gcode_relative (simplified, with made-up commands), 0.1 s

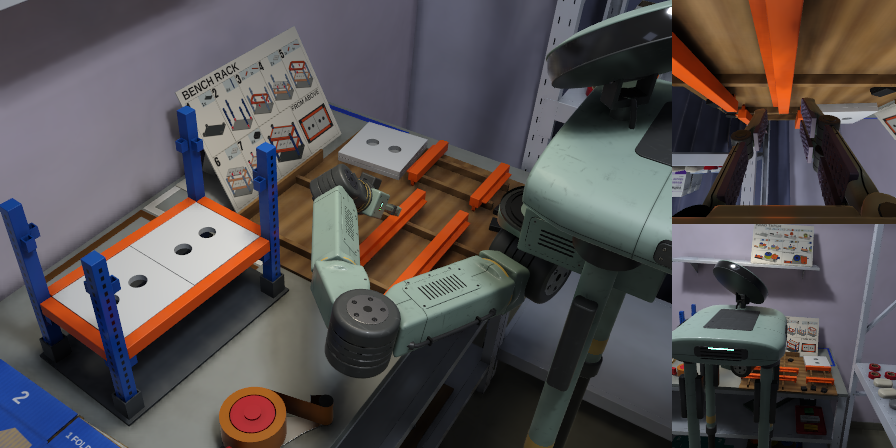R 575 -127 111, 0 -77 -64, 100 -1 0, 36. Base. Camera -3 942 1043, 42 -65 -63, -83 -56 2

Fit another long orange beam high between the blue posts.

G91 G1 X0.1 Y-0.1 Z-10.9
